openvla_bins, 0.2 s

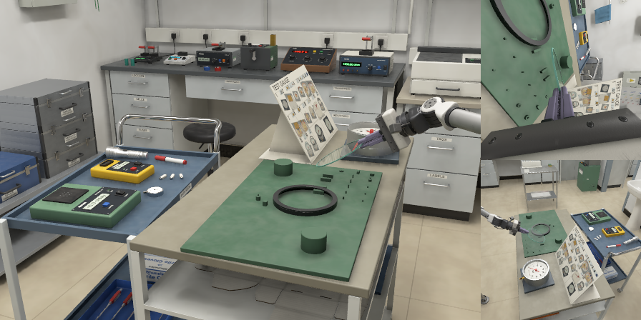R 360 -50 1519, -74 35 57, -49 -87 -10, 2. Base. Camera 632, -2 -94 -35

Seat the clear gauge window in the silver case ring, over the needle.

141 119 148 137 144 137 0 128 128 128
